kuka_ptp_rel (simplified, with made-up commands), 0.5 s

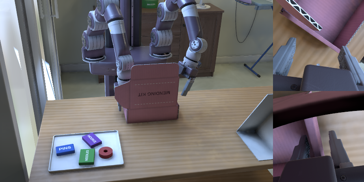R joints -17 37 3 109 -1 30 19, 439 -73 800, 1 -1 -100, -1 -100 1, 38. L joints 12 19 15 109 33 44 -102, 427 181 872, 5 -38 -93, -91 -41 12, 80. Torso joints 592. Base. Camera 1639 -242 1514, -87 16 -46, 18 98 1

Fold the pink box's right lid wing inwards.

R: PTP_REL {A1 14.21, A2 -13.31, A3 1.26, A4 7.43, A5 31.98, A6 -2.21, A7 -39.79}
L: PTP_REL {A1 -0.30, A2 2.85, A3 1.26, A4 -4.08, A5 -1.17, A6 2.61, A7 -18.69}
